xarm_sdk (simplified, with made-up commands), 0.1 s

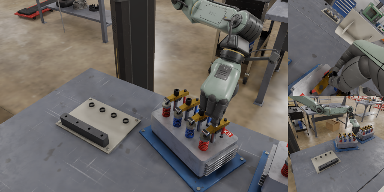R 834 -237 202, 0 -3 -100, 41 -91 3, 4, tips 19 40 149, 21 72 150, 8 54 76, -13 52 68. Base. Camera 1205 -687 703, -69 39 -61, 50 87 -1
arm.set_servo_cartesian([833.6, -237.4, 201.6, 178.2, 0.5, 24.0])
arm.set_gripper_position(29)
arm.move_thumb(19.3, 39.8, 148.9)
arm.move_index(21.3, 71.7, 149.9)
arm.move_middle(8.1, 53.8, 76.1)
arm.move_ring(-13.4, 52.0, 67.8)
base.move(0.0, 0.0, 0.0)

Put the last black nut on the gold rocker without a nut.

arm.set_servo_cartesian([833.5, -238.0, 201.3, 178.3, 0.6, 24.0])
arm.set_gripper_position(75)
arm.move_thumb(15.3, 35.8, 148.9)
arm.move_index(24.3, 75.7, 149.9)
arm.move_middle(8.1, 53.9, 78.4)
arm.move_ring(-13.5, 51.2, 70.5)
